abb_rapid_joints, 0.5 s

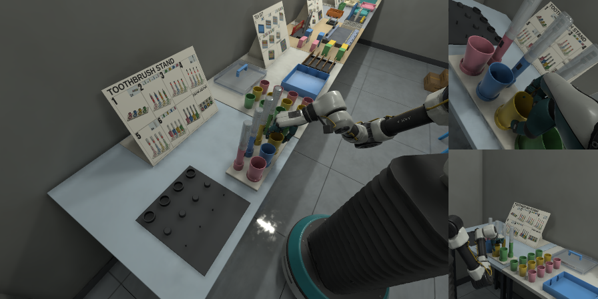R joints 6 26 130 9 -83 26, 462 -328 77, 18 -4 -98, 96 -21 19, 31, tips 15 15 124, 15 78 125, 6 45 63, -10 43 56, -22 42 51. Torso joints 286. Base. Camera 772 192 643, -14 -64 -76, -99 12 8
MoveAbsJ [5.6,26.1,129.7,9.0,-83.4,26.2], vmax, fine, tool0;
g_MoveTo 31.4;
Set_thumb [14.8,15.0,124.2];
Set_index [15.1,78.1,125.1];
Set_middle [6.2,44.7,62.9];
Set_ring [-10.1,42.6,56.1];
Set_little [-22.0,41.7,50.7];
Set_torso [286.0];
Set_base [0.0,0.0,0.0];

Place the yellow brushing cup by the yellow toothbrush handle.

g_MoveTo 44.3;
Set_thumb [14.8,6.8,124.3];
Set_index [15.0,87.4,125.3];
Set_middle [6.2,44.7,68.9];
Set_ring [-10.1,40.6,62.0];
Set_little [-21.0,39.7,55.7];
